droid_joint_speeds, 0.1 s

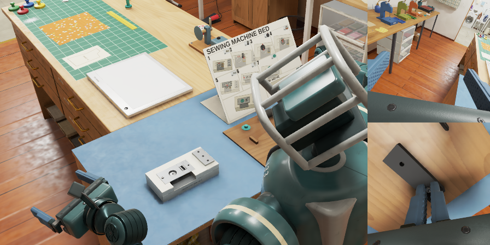R joints 50 78 -54 53 -94 83 -72, 373 -685 34, 1 0 -100, 70 -71 1, 8. L joints -4 63 55 138 -117 74 32, 398 415 404, 99 5 -17, 6 -100 7, 110. Torso joints 406. Base. Camera -286 704 1082, 57 -56 -60, -74 -67 -8

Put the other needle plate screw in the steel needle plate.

[0.08, 0.06, 0.03, 0.07, -0.03, 0.12, 0.03, 1.00, 0.00, -0.01, 0.01, 0.00, 0.00, 0.00, -0.01, 0.00, 0.000, 0.000, 0.000, 0.00]
